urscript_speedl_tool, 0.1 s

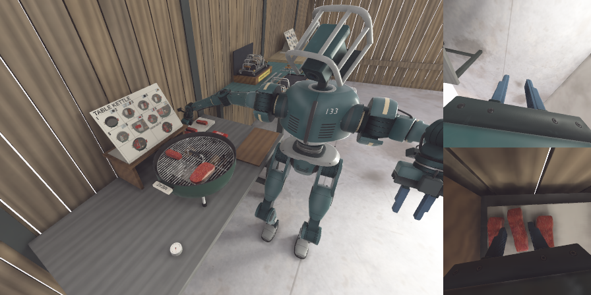R -339 786 1270, -40 91 14, 34 1 94, 45. L 449 475 305, -16 95 -26, 84 -1 -54, 34. Base. Camera 856, -4 61 79, 100 7 0

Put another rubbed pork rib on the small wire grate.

speedl(in_tool([-0.022, -0.004, 0.055, 0.00, 0.00, 0.00]), a=5) # right
rq_move(151) # right
speedl(in_tool([0.000, 0.000, 0.000, 0.00, 0.00, 0.00]), a=5) # left
rq_move(177) # left
set_base([0.000, 0.000, 0.00])
